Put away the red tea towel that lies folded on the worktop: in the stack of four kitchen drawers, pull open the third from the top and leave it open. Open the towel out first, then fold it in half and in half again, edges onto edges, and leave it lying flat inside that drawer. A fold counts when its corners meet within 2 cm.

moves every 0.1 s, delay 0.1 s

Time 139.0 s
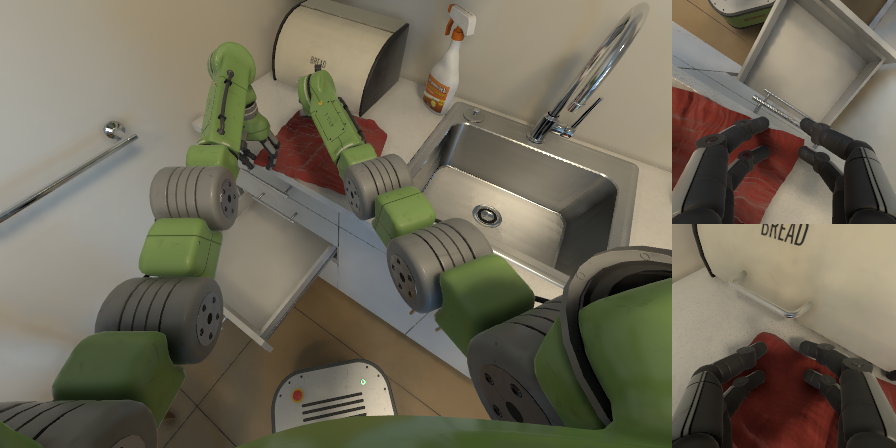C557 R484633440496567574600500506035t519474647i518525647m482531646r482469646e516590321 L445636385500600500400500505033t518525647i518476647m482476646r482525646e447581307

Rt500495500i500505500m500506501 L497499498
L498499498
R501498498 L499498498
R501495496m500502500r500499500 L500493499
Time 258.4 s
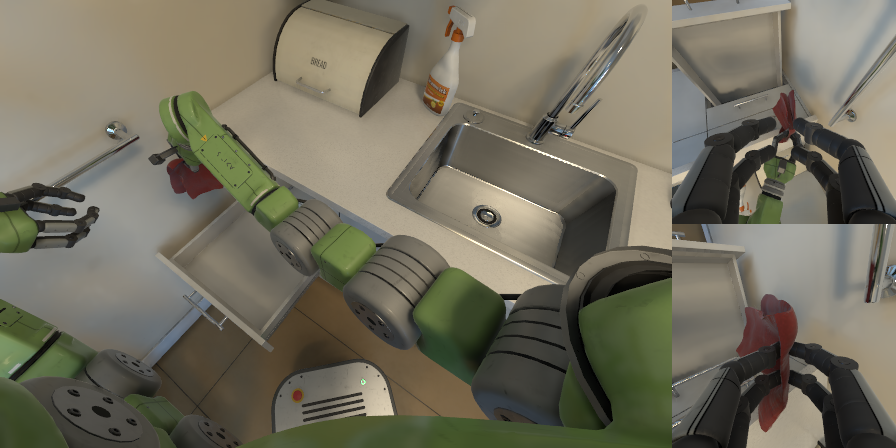C557 R403626379454577545444436553000t519496646i518511644m482509645r482493646e487595300 L379604318514570570426460554018t518517647i518483646m482483646r482517646e422610245

hold
hold
hold
hold
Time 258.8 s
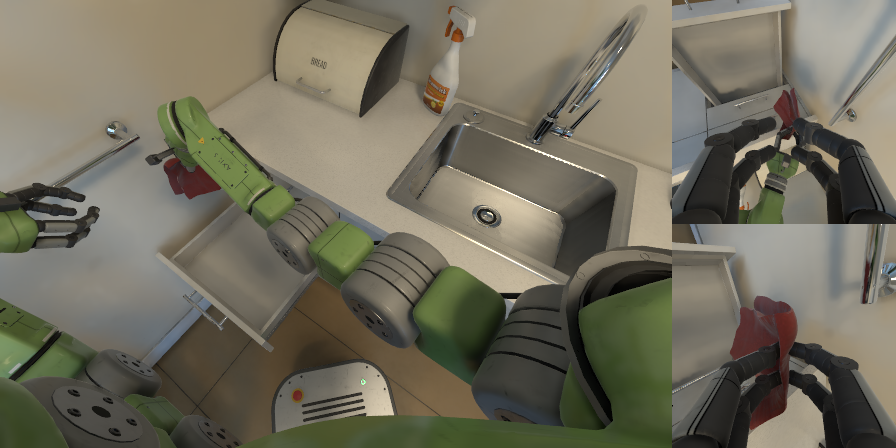C557 R400627380453575546447434553000t519496646i518511644m482509645r482494646e487595301 L379604318514570570426460554018t518517647i518483646m482483646r482517646e422610245

hold
R502499501501500500500i500459471
Rm500459470
R503502499r500543465 L501501499
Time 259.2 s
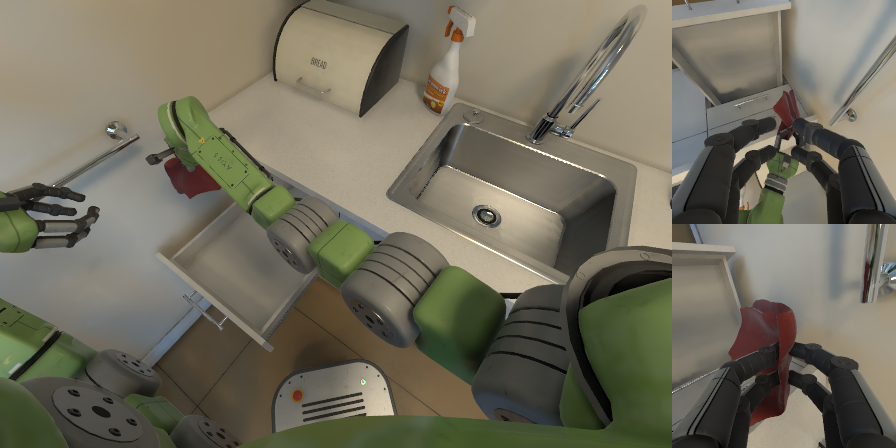C557 R401627380453575546447434553000t519496646i518511644m482509645r482494646e487594301 L379604318514570570426460554018t518517647i518483646m482483646r482517646e422609245

R502505499e500505500 L501504498e499505500
R502508499e499509501 L502509498e499510501
R502512499e499513501 L502513499e499515501
R502515499e499515500 L501516500e499518501
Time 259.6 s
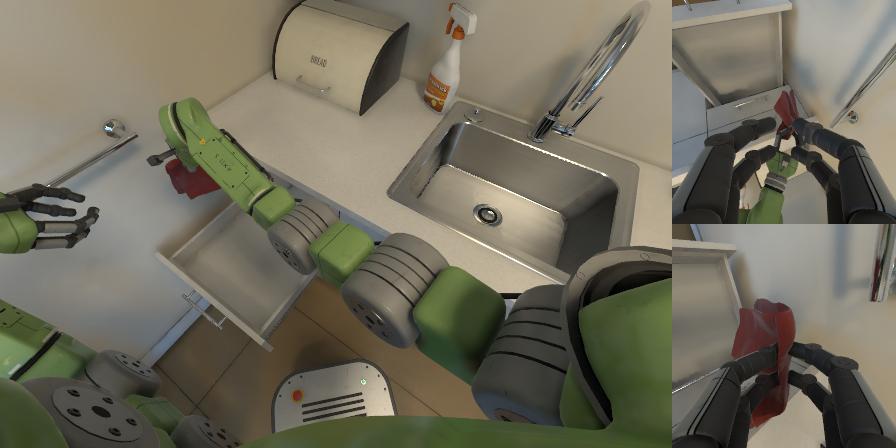C557 R401628380453575546446434553000t519496646i518511644m482509645r482494646e487595300 L379604318514570570426460554018t518517647i518483646m482483646r482517646e422609245

R502520499e500518500 L501520499e499520501
R501524499e500520500 L501524499e500523500
R501525499e500521500 L501525499e500524500
R501523499e499521500 L501523499e500524501
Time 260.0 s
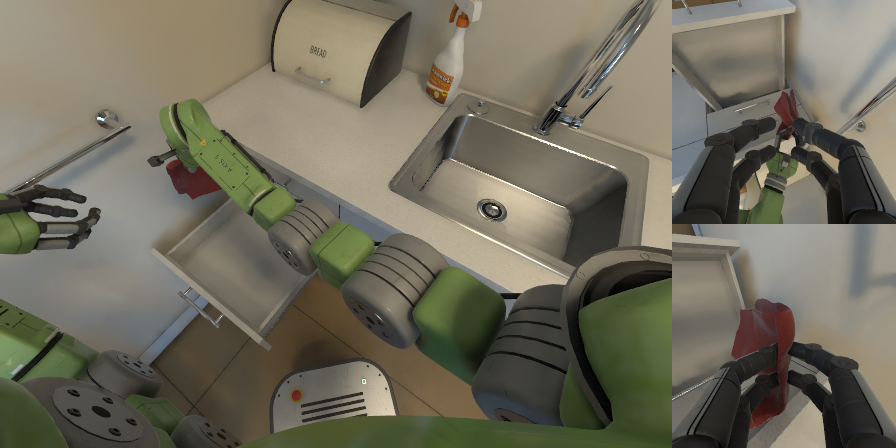C557 R401629380453575546446434553000t519496646i518511644m482509645r482494646e487595300 L379605318514570570426460554018t518517647i518483646m482483646r482517646e422610245

R502521499e499521500 L502522499e499523501
R502521499e499520500 L502521499e499522501
R502519499e499519501 L501519499e499520501
R501519499e499519501 L501519499e499520501
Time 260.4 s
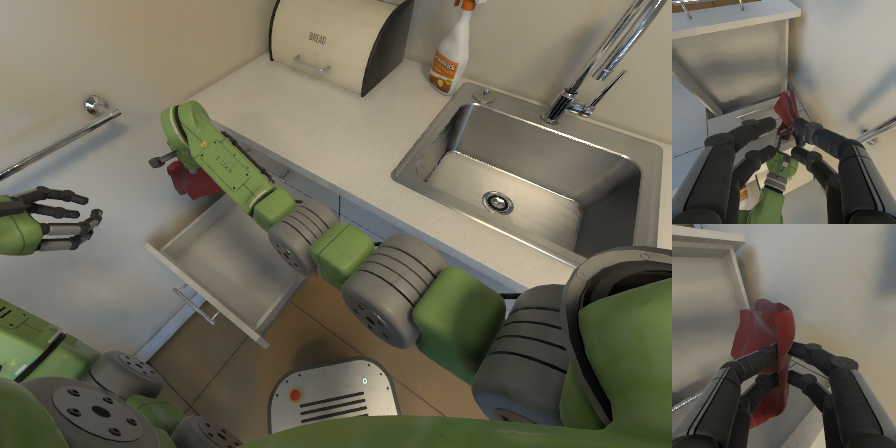C557 R401629380453575546446434553000t519496646i518511644m482509645r482494646e487595300 L379606318514570570426460554018t518517647i518483646m482483646r482517646e422611245

R501520499e499520501 L501521499e499522501
R501522499e499521500 L501522499e499523501
R501521499e499521500 L501521499e499522501
R502521499e499521500 L501521499e499523501
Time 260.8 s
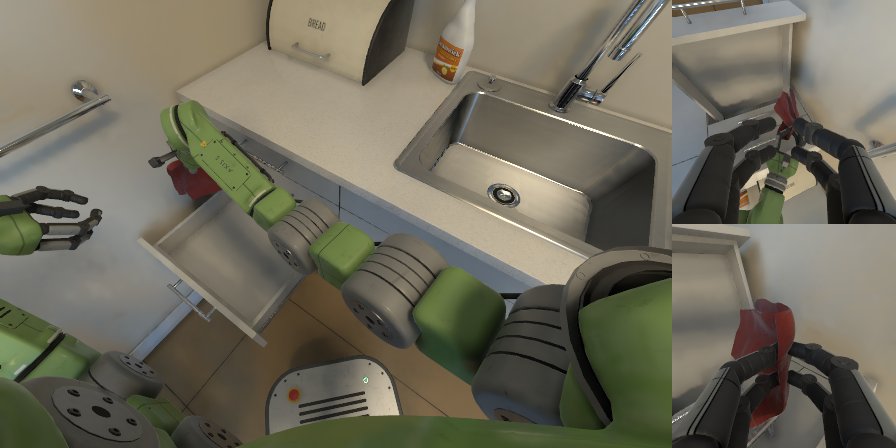C557 R401629380453575546446434553000t519496646i518511644m482509645r482494646e487595300 L379605318514570570426460554018t518517647i518483646m482483646r482517646e422611245

R502520499e500520500 L502521499e499522501
R502520499e500519500 L501520499e499521501
R501519499e499518500 L501519499e499520501
R501520499e499519500 L501519499e499520501
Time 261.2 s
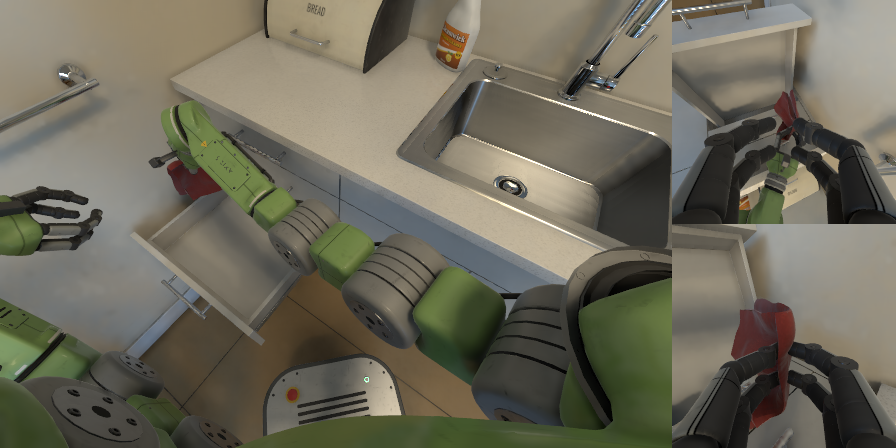C557 R401629380453575546446434553000t519496646i518511644m482509645r482494646e487595300 L379606318514570570426460554018t518517647i518483646m482483646r482517646e422611245

R501519499e499520500 L501520500e499521501
R501521499e499521500 L501521500e499522501
R501520499e499521500 L501520499e499522501
R501521499e499521500 L501521499e499522501
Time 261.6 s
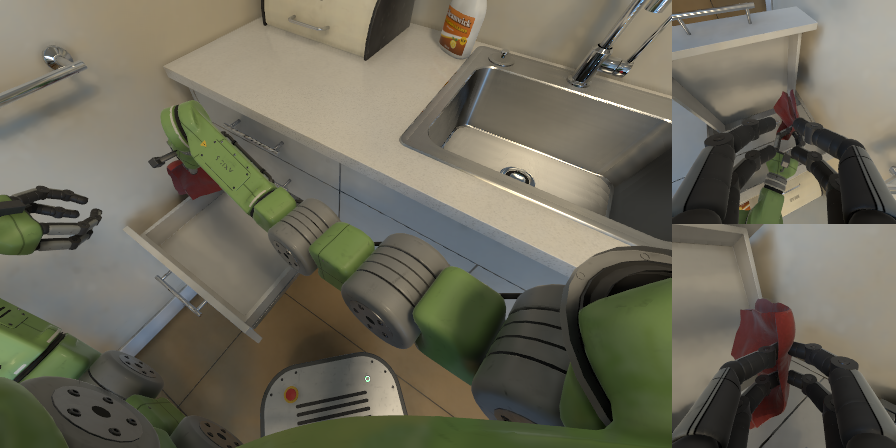C557 R401629380453575546447434553000t519496646i518511644m482509645r482494646e487595300 L379605318514570570426460554018t518517647i518483646m482483646r482517646e422611245

R501521499e499521500 L501522499e499523501
R502522499e500521500 L502522499e499523501
R502520499e500520500 L501519499e499521501
R501518499e499519500 L501519499e499520501
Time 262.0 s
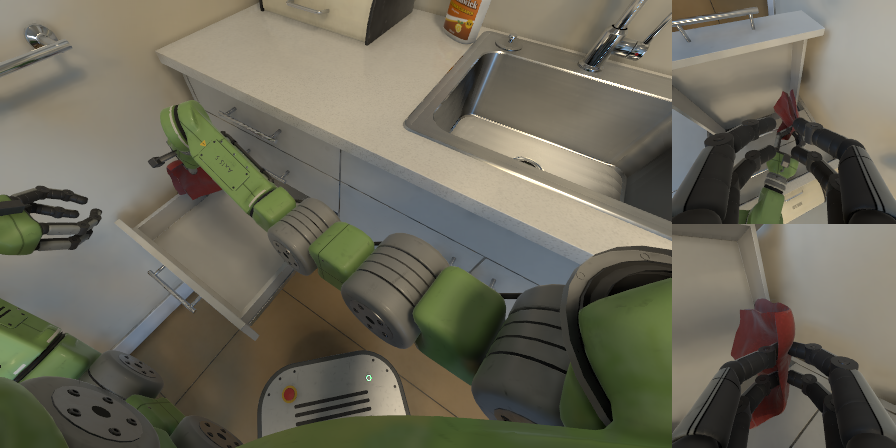C557 R401629380453575546446434553000t519496646i518511644m482509645r482494646e487595300 L379606318514570570426460554018t518517647i518483646m482483646r482517646e422611245

R501520499e499520500 L501521499e500521501
R501520499e499520500 L501521499e499522501
R501520499e500520500 L501519500e499521501
R501520499e499520500 L501520500e499521501
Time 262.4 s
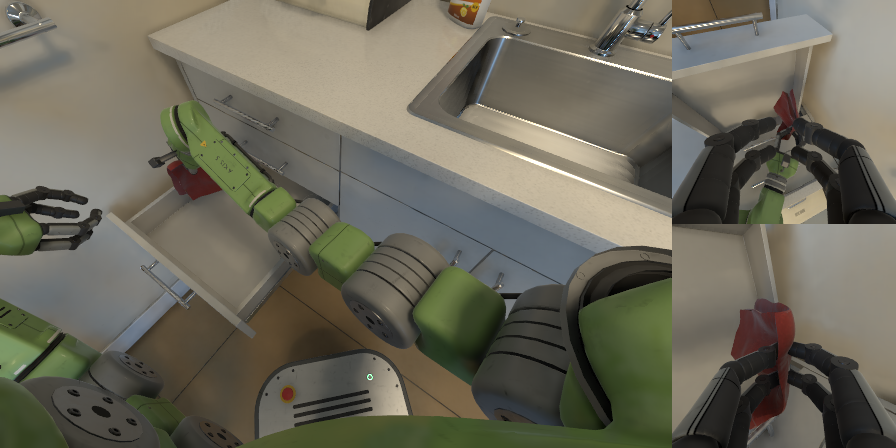C557 R401629380453575546446434553000t519496646i518511644m482509645r482494646e487595300 L379606318514570570426460554018t518517647i518483646m482483646r482517646e422611245

R501520499e499520500 L501520499e500521501
R501520499e499520501 L501521499e499522500
R501519500e499520501 L501519499e499521501
R501517500e499520501 L501516499e498520502
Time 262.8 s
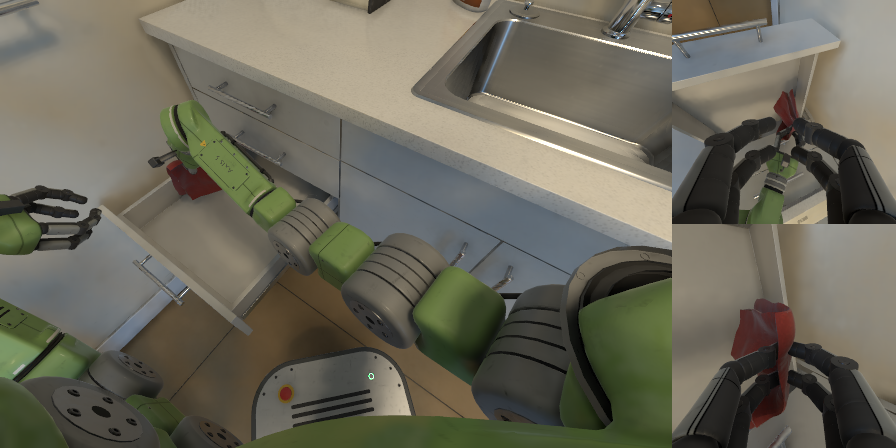C557 R401629380453575546446434553000t519496646i518511644m482509645r482494646e487596300 L379605318514570570426460554018t518517647i518483646m482483646r482517646e422612245

R502512499e499516501 L501512499e498515501
R501506499e499509500 L501508499e499510501
R501502499 L501504499
hold
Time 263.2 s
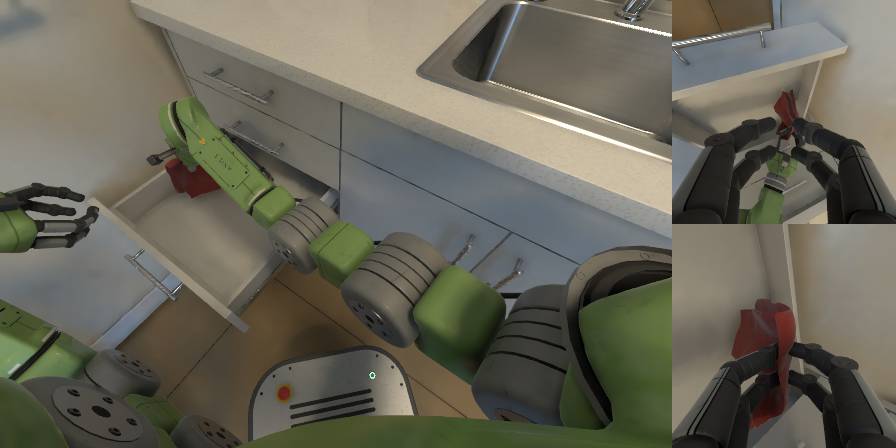C557 R401627380453575546447434553000t519496646i518511644m482509645r482494646e487595300 L379604318514570570426460554018t518517647i518483646m482483646r482517646e422609245

hold
hold
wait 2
R501500499
R502504498
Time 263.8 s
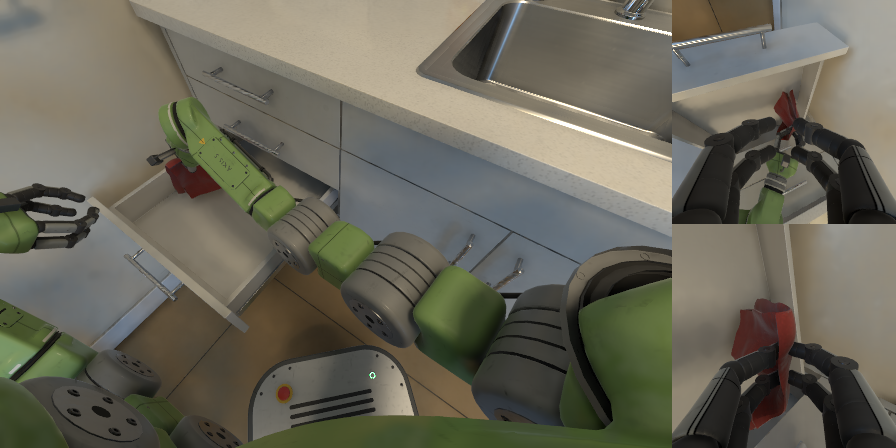C557 R401628380453575546446434553000t519496646i518511644m482509645r482494646e487595300 L379604318514570570426460554018t518517647i518483646m482483646r482517646e422610245

R504510497
R508518493
R513522488501501501500
R518519482
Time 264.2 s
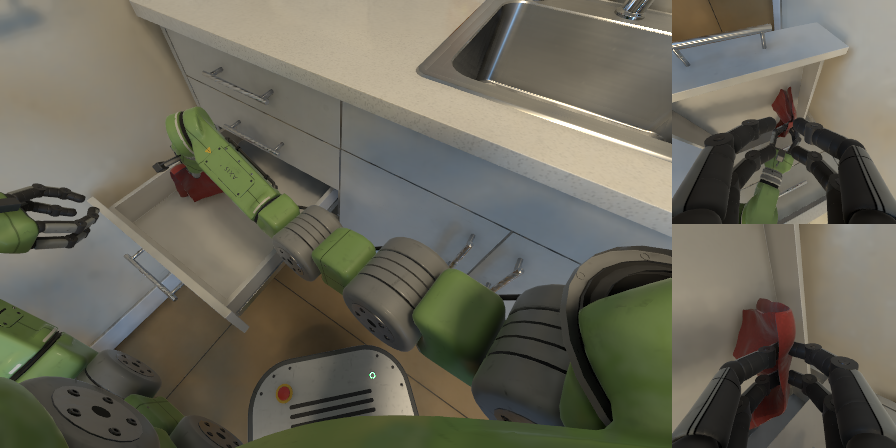C557 R403633379453575546447434553000t519496646i518511644m482509645r482494646e488599299 L379604318514570570426460554018t518517647i518483646m482483646r482517646e422610245

R521512478502500502500
R523509477502500502500
R523512477502500502500
R522515478502500502500 L501499500
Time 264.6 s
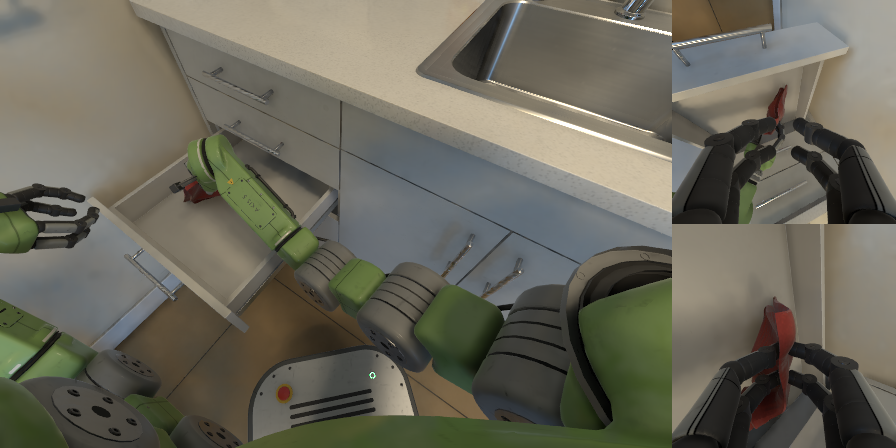C557 R411638370452573549449431552000t519496646i518511644m482509645r482494646e496615292 L379604318514570570426460554018t518517647i518483646m482483646r482517646e421610245

R521517479502500502500
R520519481502500502500
R518522482502500502500
R516523484502501502500r500544464
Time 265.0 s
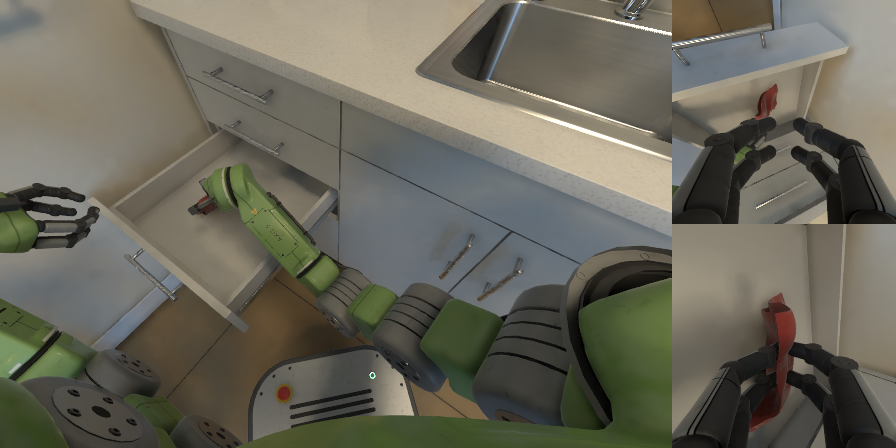C557 R418644363449570550450429549000t519496646i518511644m482508644r482493647e505627284 L379604318514570570426460554018t518517647i518483646m482483646r482517646e421610246

R515524484501501501500
R515524485501500502500
R514523486502500502500
R515520486
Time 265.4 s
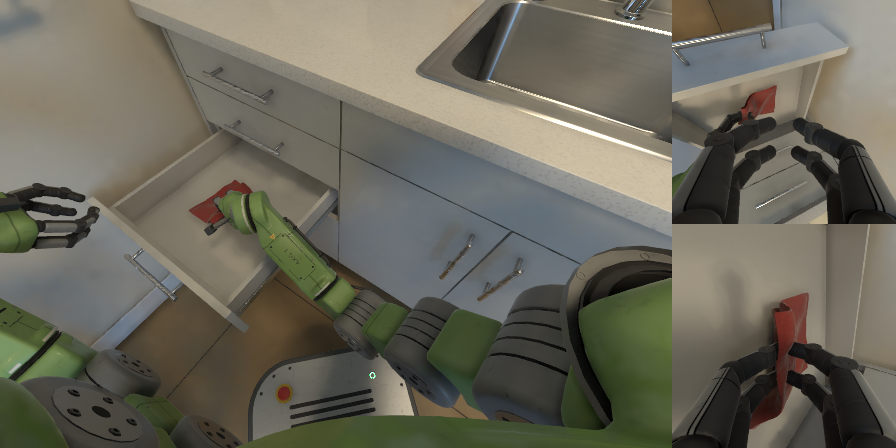C557 R425655356447567552453426548000t519496646i518511644m482508644r482494647e513635276 L379604318514570570426460554018t518517647i518483646m482483646r482517646e421610246

R514514485501500501500
R513509487
R510505490
R506502494
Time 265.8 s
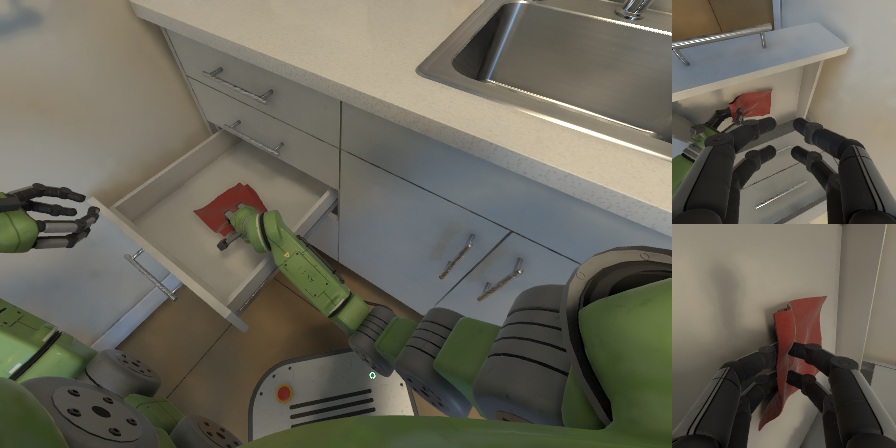C557 R430661351447566553454425547000t519496646i518511644m482508644r482494647e520640270 L379604318514570570426460554018t518517647i518483646m482483646r482517646e421610246

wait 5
R500499500
hold
hold
R501500500
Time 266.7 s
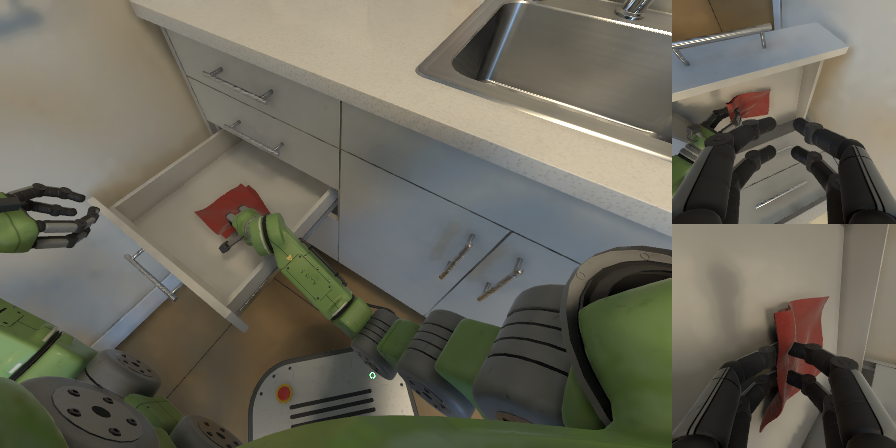C557 R431662350447566553454425547000t519496646i518511644m482508644r482494647e521641268 L379604318514570570426460554018t518517647i518483646m482483646r482517646e421610246

hold
Lt500499500
Lt500496502i500502502m500501502r500498502
Lt500473499i500504506m500500506r500496506
Lt500454491i500506507m500506508r500494507
Lt500452485i500505507m500508506r500495507
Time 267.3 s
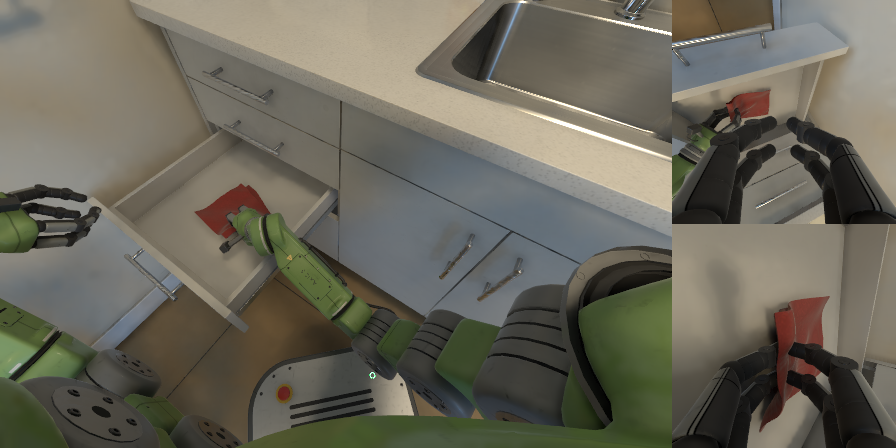C557 R431662350447566553453425547000t519496646i518511644m482508644r482494647e521641268 L379604318514570570426460554010t518510648i518484649m482483649r482516649e421610246

Lt500467485i500507503m500508503r500494503
Lt500478486
Lt500485489i500509500m500504499
Lt498491492i500518496m500505496r500496497
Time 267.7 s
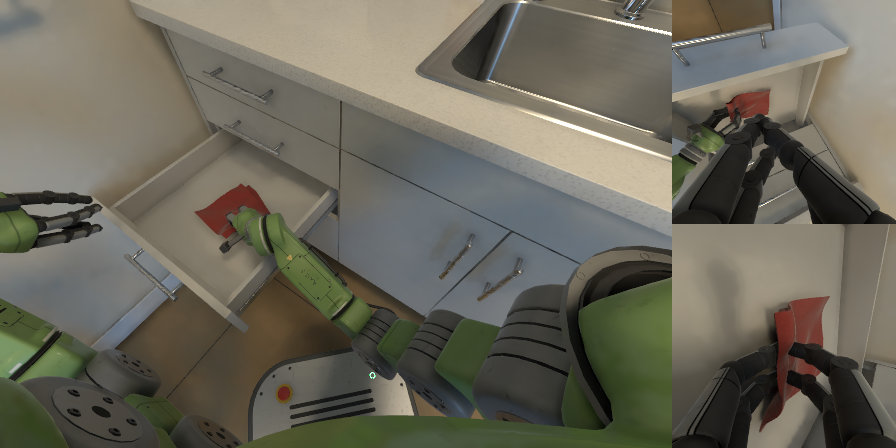C557 R431662350447566553453425547000t519496646i518511644m482508644r482494647e521641268 L379604318514570570426460554000t518479645i518470658m482490656r482510655e421610246

Lt492502498i500523485m500506485r500494485
Lt486514501i500522465m500501467r500498467
Lt485519501i500516455m500499459r500501458
Lt491515501i500509462m500495469r500504466
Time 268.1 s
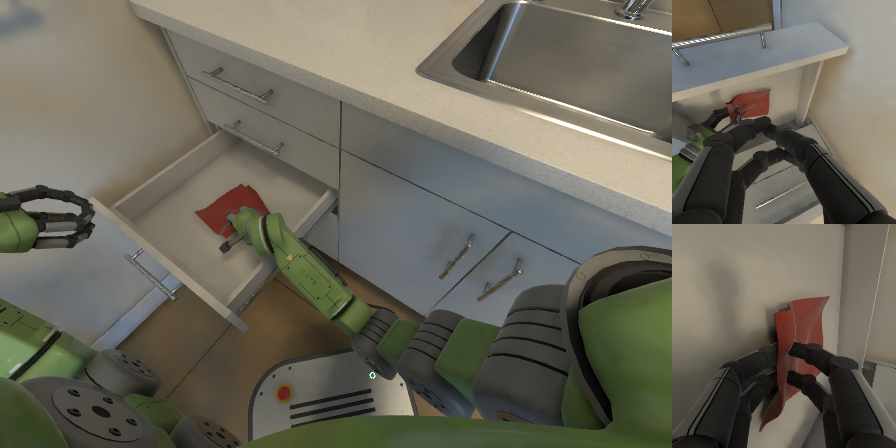C557 R431662350447566553453425547000t519496646i518511644m482508644r482494647e521641268 L379604318514570570426460554000t507488645i518483641m482494635r482506635e421610246

Lt495510500i500498480m500495482r500505482
Lm500496494
Lt498502500i500499497m500498497r500502498
L501499500t500499500
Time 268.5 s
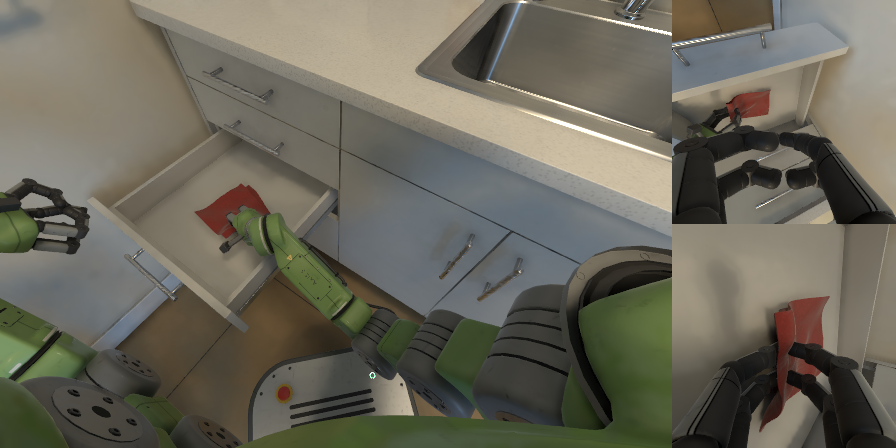C557 R431662350447566553453425547000t519496646i518511644m482508644r482494647e521641268 L379604318514570570426460554000t500501646i518488610m482490609r482511609e421610246

L503501504499500501500t500500501r500500499
L506503511498501501500
L511507522496502502500t500499500i500501499
R500499500 L515510533495503503500t500499500
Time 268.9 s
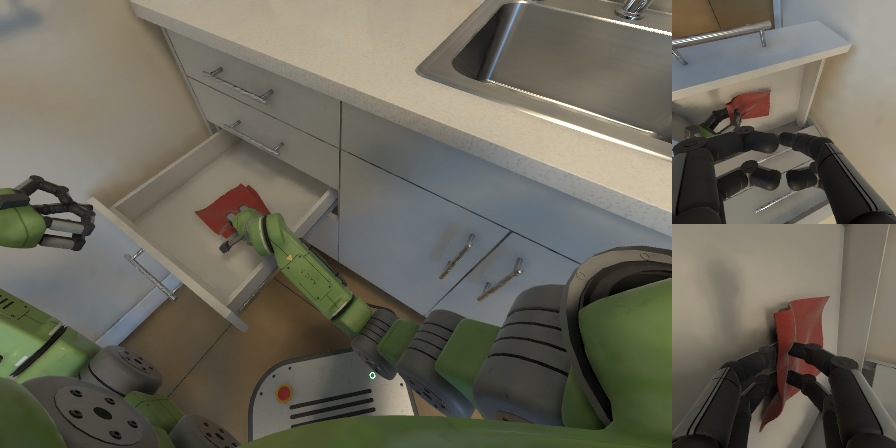C557 R431662350447566553453425547000t519496646i518511644m482508644r482494647e521641269 L380605321514571569427461555000t500501646i518488609m482489608r482511609e421610247

L519513542493503503500
L521515548492503504500
L522517550492503504500
L523519550492504505500
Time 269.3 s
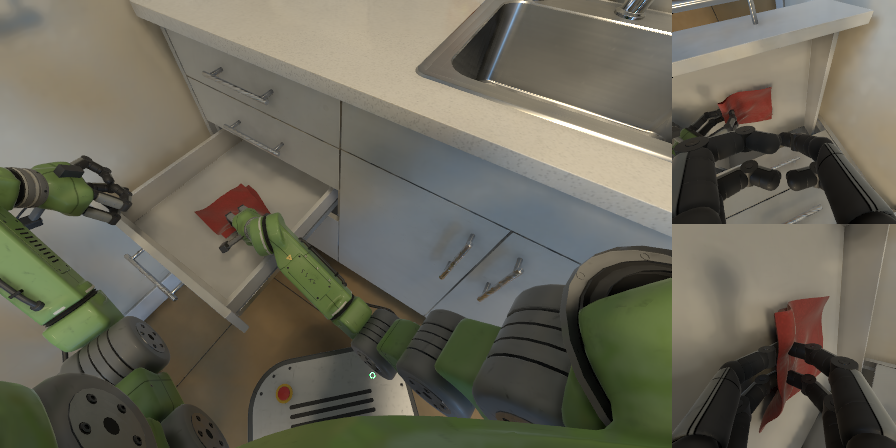C557 R431662350447566553453425547000t519496646i518511644m482508644r482494647e521641268 L387612339514579560431464563000t500500646i518489608m482489608r482511608e421610257

L523522547492504505500
L524525545492504505500
L524529543492504504500
L524533540492504504500
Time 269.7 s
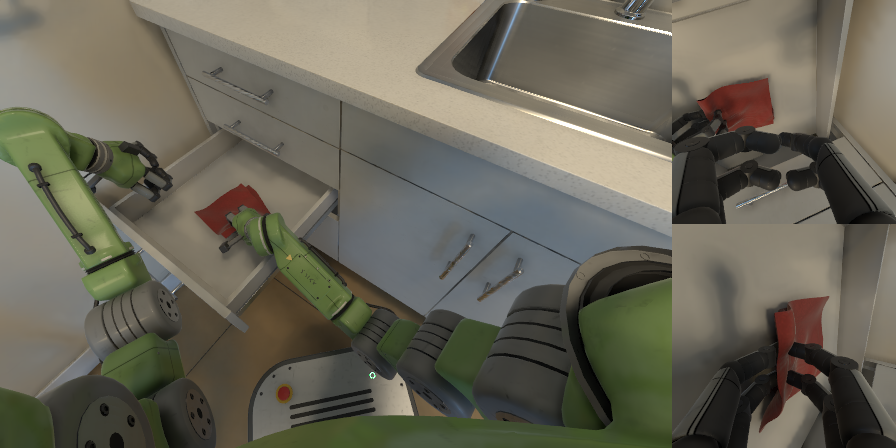C557 R431662350447566553453425547000t519496646i518511644m482508644r482494647e521641268 L396622358513586549438469572000t500500646i518489608m482489608r482511608e422609270

L524537538492503505500
L524538535492503505500
L524539534492504505500
L523539533493504504500
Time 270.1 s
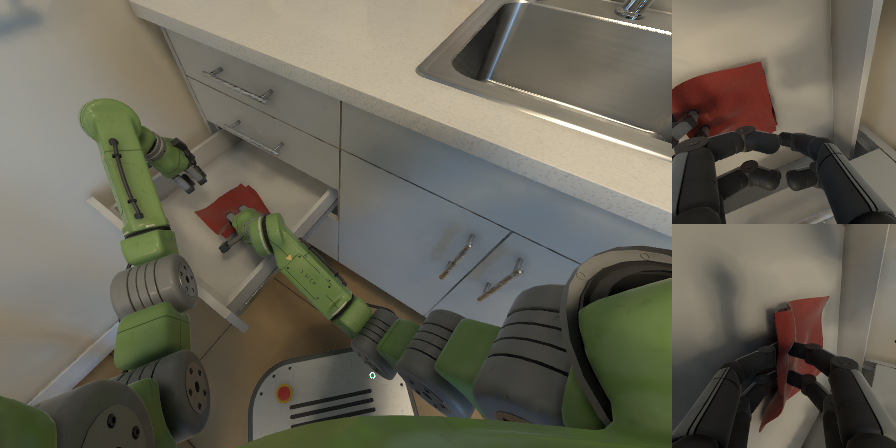C557 R431662350447566553453425547000t519496646i518511644m482508644r482494647e521641268 L406637374510592537443475578000t500500646i518489608m482489608r482511608e426608282

L521536531494503504500
L519530526494503504500
L514521519496502503500
L508513511498501502500
